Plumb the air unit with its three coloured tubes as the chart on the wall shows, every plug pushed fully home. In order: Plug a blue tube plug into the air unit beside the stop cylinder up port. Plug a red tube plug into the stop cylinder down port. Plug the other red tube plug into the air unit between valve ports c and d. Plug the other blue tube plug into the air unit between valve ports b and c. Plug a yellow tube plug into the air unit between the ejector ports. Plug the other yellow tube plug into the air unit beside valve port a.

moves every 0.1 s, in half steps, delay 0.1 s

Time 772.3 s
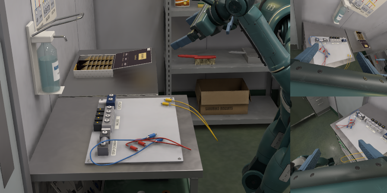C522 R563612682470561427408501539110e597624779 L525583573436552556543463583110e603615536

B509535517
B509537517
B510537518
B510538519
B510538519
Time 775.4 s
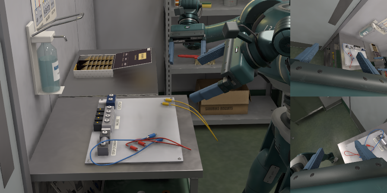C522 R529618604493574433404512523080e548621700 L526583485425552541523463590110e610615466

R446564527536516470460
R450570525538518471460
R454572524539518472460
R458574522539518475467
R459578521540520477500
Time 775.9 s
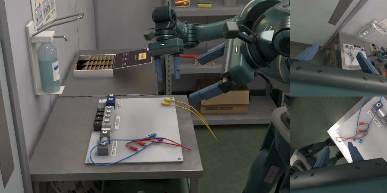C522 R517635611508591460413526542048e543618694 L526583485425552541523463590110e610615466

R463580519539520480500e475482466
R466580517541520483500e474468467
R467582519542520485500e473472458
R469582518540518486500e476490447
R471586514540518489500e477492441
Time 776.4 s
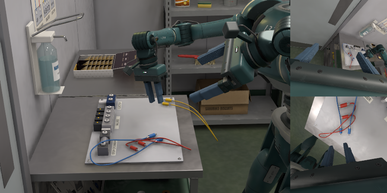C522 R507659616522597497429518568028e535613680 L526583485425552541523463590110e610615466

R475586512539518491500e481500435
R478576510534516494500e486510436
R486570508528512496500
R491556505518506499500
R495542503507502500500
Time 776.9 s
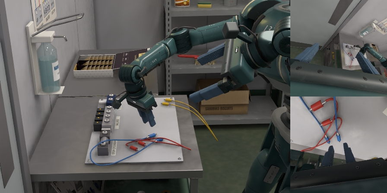C522 R502679619530593521438502579028e532615666 L526583485425552541523463590110e610615466

R497524502503502501500
hold
R499502498
hold
R503500501500500500493
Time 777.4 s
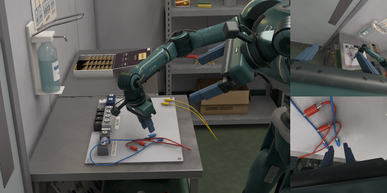C522 R501683619530593523439500579028e532617663 L526583485425552541523463590110e610615466

R508504507
R516510512498504501500
R515520510498506501500
R508528507
R503530501499502498500
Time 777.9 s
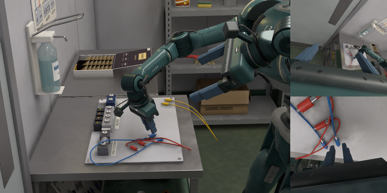C522 R504687621530593522441500581021e533620667 L526583485425552541523463590110e610615466

R499524498
R496518498
R496514498
hold
hold
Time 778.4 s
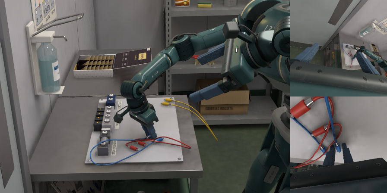C522 R504691621531593521442501581021e533621665 L526583485425552541523463590110e610615466

hold
hold
R500504500501500502479
hold
hold
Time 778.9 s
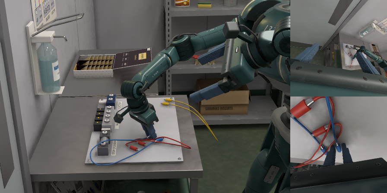C522 R504691620530593521442500581012e533621665 L526583484425552541523463590110e610615466

R498504504
hold
hold
hold
hold
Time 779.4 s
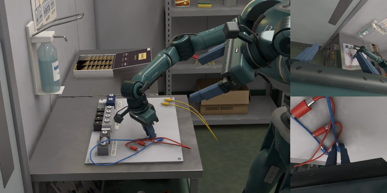C522 R504691620530593521442500581011e533621665 L526583485425552541523463590110e610615466

R497480502500500500500
R493454500498500501500
R482430489490498506500
R469418483479496512500
R455418478468494521500
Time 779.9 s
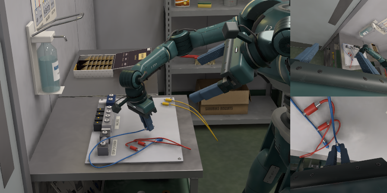C522 R501680619527595517441503581011e532617667 L526583485425552541523463590110e610615466

R444426472461492528500
R439436466458490531500
R435446464456490535500
R435458464453490539500
R438468465454490541500
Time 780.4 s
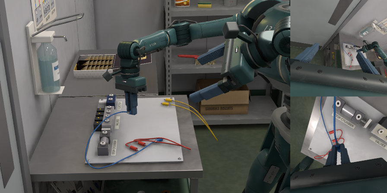C522 R483662610496597476431515571011e534612680 L526583485425552541523463590110e610615466

R439476463453492543500
R442484464454492545500
R446494467455492547500
R449504467456494548500
R456516468456494548500
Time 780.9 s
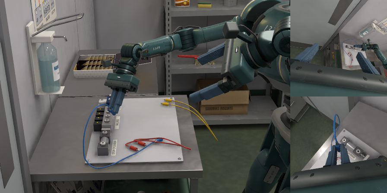C522 R469658601466574442421512561011e539620686 L526583485425552541523463590110e610615466

R463526473460496546500
R471538478468498540500
R479546484478500529500
R488548491488502516500
R495542496
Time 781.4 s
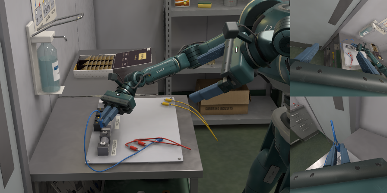C522 R461666595448539424418500557011e547637684 L526583485425552541523463590110e610615466

R499524498
R500510500
hold
hold
hold
hold
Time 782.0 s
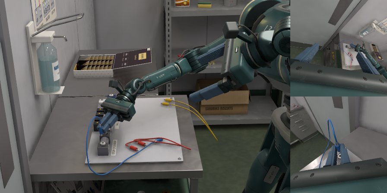C522 R460671595447538424418500557011e549640682 L526583485425552541523463590110e610615466

R502506499497506502500
R503512498495510503500
R505518497493512504500
R503514498493510504500
R503514498495506503500
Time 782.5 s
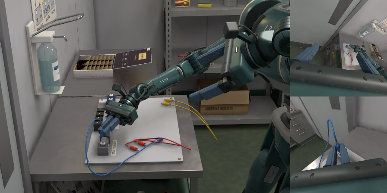C522 R461674595441534427422500563011e550642682 L526583485425552541523463590110e610615466

R502514499
R500514500
R498514501
R500514500502500499500
R500518500
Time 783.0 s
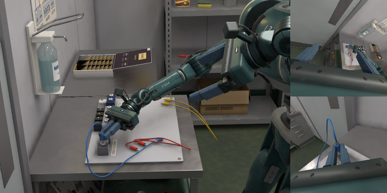C522 R461677595439532427424500565011e552645681 L526583485425552541523463590110e610615466

R501522502503500498500
R501528502504500495500
R501530502
R501530502
R501530502506500494500
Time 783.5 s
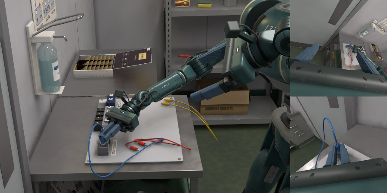C522 R461679594439532428424500565011e552646679 L526582485425552541523463590110e610615466

hold
hold
hold
R501514502502500499500
R501506502500500500500
R501500502
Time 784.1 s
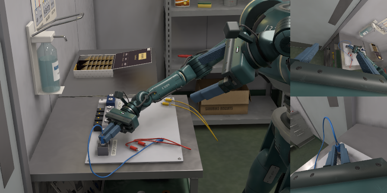C522 R461680594438532428424500565011e552646679 L526583485425552541523463590110e610615466

R501496502500498500500
hold
hold
hold
R500498500500500500517
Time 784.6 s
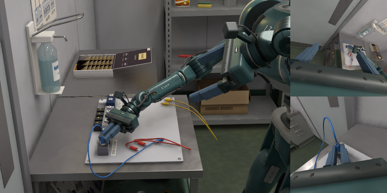C522 R461680594439532428423500564011e552646679 L526583485425552541523463590110e610615466

R500500500
hold
hold
hold
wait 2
R514490515
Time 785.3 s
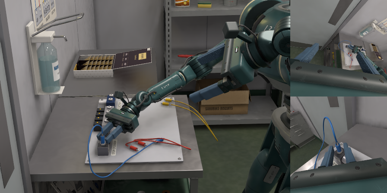C522 R461680594439532428424500564028e552646679 L526583485425552541523463590110e610615466

R530480531498500497500
R539470540497502483500
R540466537494504466500
R532468528492508451500
R526476517493510440500
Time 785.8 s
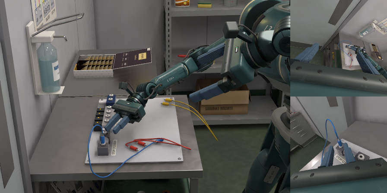C522 R468674602442538428425511566028e555642691 L526583485425552541523463590110e610615466

R521480509493512437500
R519484505496516438500
R517486502499520438500
R516488500499522438500
R517492497502524439500
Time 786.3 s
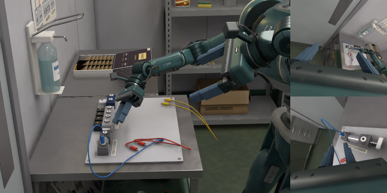C522 R475668605464565433459553574028e549634691 L526583485425552541523463590110e610615466

R517494497506526439500
R518496494510528441500
R517498493512530445500
R517504493514532445500
R517506493517534446500
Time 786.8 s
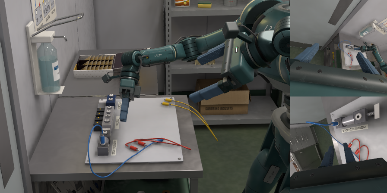C522 R480667603489583445511556582028e541628682 L526583485425552541523463590110e610615466

R517510493521536448500
R518516492523536452500
R517522490525536455500
R517530490528536456500
R516538491527534463500
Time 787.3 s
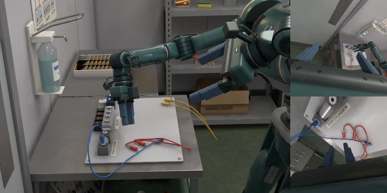C522 R485671601515592463559522578028e534623666 L526583485425552541523463590110e610615466

R512546493523526473500
R507548496513514486500
R505546497
R502528499
hold
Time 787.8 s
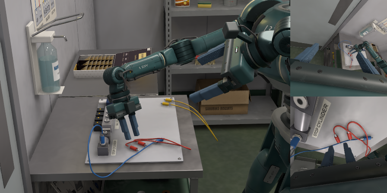C522 R488683600526593473572500569028e534624658 L526583485425552541523463590110e610615466

R499500498500500500500
hold
R500500500
R500502500500498500500
R501514497500490500500
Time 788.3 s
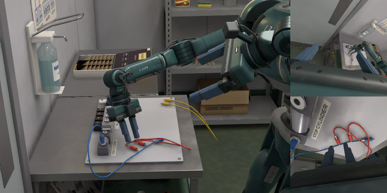C522 R487683600526593473572500569028e534624657 L526583485425552541523463590110e610615466

R501526495501484502500
R501532497501486502500
R500530500500492500500
R500524500
R499518498
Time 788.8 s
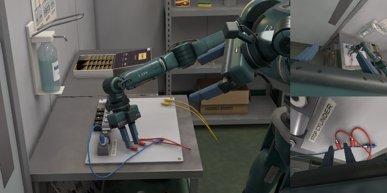C522 R488690599529593476565500576028e534625651 L526583485425552541523463590110e610615466

R498510501
hold
hold
hold
R500504500500500500472
hold
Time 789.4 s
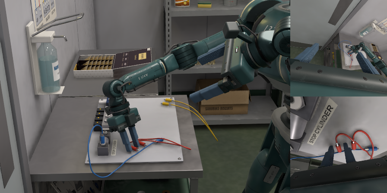C522 R488691599529593476565500576028e534625650 L526583485425552541523463590110e610615466

hold
hold
hold
hold
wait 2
R498482501
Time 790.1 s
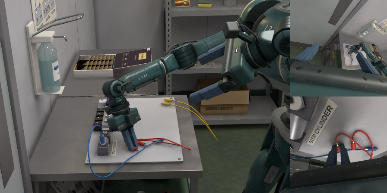C522 R488691599529593476565500576011e534625650 L526583485425552541523463590110e610615466

R497458502499500503500
R490434510493492511500
R487422517485484518500
R478424522481478527500
R475434524478474538500
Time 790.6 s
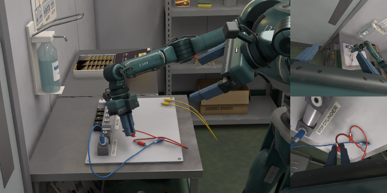C522 R485677601521593471558512580011e533623660 L526583485425552541523463590110e610615466

R471444526477470544500
R472454528479468544500
R469460527483468549500
R468468525485470553500
R469474523487470554500
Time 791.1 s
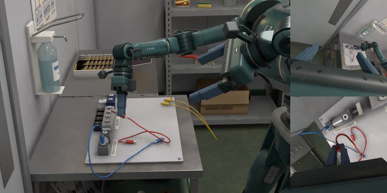C522 R476662609488588453516548586011e539622683 L526583485425552541523463590110e610615466

R471480522492472553500
R472484519495474556500
R472488516496474558500
R472494516500476560500
R473500513502480559500
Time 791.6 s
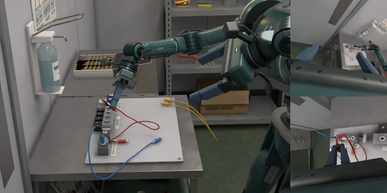C522 R468659614458571443467546582011e547627695 L526583485425552541523463590110e610615466

R477506511505482560500
R476510510507484560500
R478518506509486559500
R480526505512490556500
R485534502510494545500
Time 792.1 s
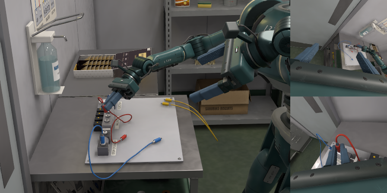C522 R462662617436547440439517578011e553632699 L526583485425552541523463590110e610615466

R487540498507498533500
R492540498503500517500
R496536498501500506500
R498522501
hold
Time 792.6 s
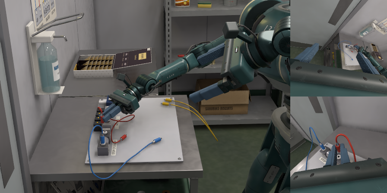C522 R460672617428536440436500577011e557640696 L526583485425552541523463590110e610615466

hold
hold
R507508492498500501500
R512516484497500502500
R509520488
R502518496
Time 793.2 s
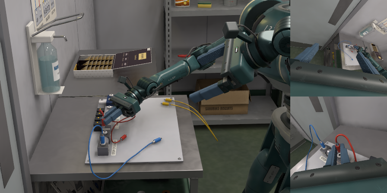C522 R461674615428535440436500577011e559643694 L526583485425552541523463590110e610615466

R500516500
R500514500
R500516500
R500520500502500499500
R500524500502500496500
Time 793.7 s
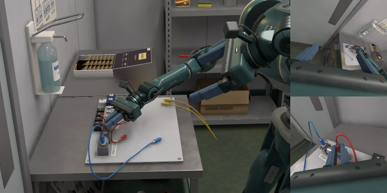C522 R461677615428534440436500577011e559644693 L526583485425552541523463590110e610615466

R500530500504500495500
R500532500
R500534500505500493500
hold
hold
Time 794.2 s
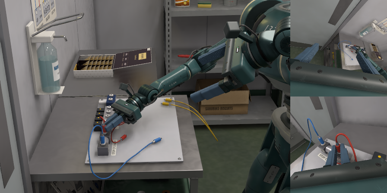C522 R461679614428534440436500577011e558644692 L526583485425552541523463590110e610615466

R501516502502500496500
R501506502500500500500
R500500500
R500496500
hold
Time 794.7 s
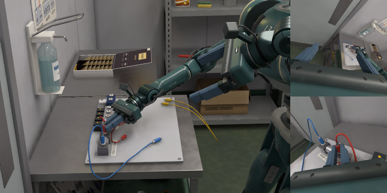C522 R461679614428534440436500577011e559644693 L526583485425552541523463590110e610615466

hold
R500498500500500500517
hold
R502502499
hold
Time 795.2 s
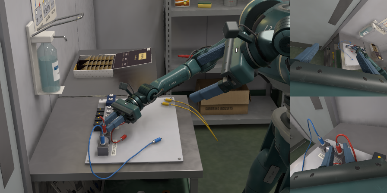C522 R461679614428534440436500577028e559644692 L526583485425552541523463590110e610615466

hold
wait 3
R514490513500500500503
R531480526e529500534
R542472533513500499500e535496540
R542466533530500496500e527488538
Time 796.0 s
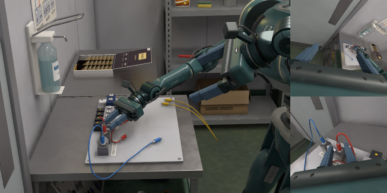C522 R465677617428534440436500577031e562644696 L526583485425552541523463590110e610615466

R535466524547500493500e502476527
R525474515557498490500
R517480509560494488500
R513484506561492485500
R510486501561490481500
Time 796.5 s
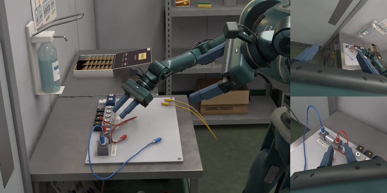C522 R473669623434565462432469567031e557635700 L526583485425552541523463590110e610615466

R507490500559488477500
R506494499558484476500
R507498496557482474500
R507500496555482471500
R506502494553480467500
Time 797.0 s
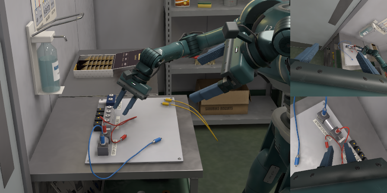C522 R475667623451587492418457538031e543626689 L526583485425552541523463590110e610615466

R505508493549480465500
R505514493548480463500
R505522493544480460500
R504532491540480461500
R502542492533484465500
